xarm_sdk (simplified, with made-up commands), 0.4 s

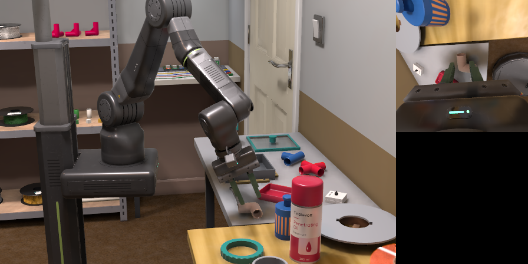R 436 -461 59, 37 3 -93, -92 -7 -38, 35. Base. Camera 286 -1876 654, 1 96 -28, 100 -2 -2
arm.set_servo_cartesian([436.2, -461.0, 59.3, -157.9, 0.1, -85.7])
arm.set_gripper_position(273)
base.move(0.0, 0.0, 0.0)

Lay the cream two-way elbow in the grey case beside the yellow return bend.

arm.set_servo_cartesian([441.4, -457.9, 49.8, -158.4, -0.5, -86.2])
base.move(0.0, -0.1, 0.0)
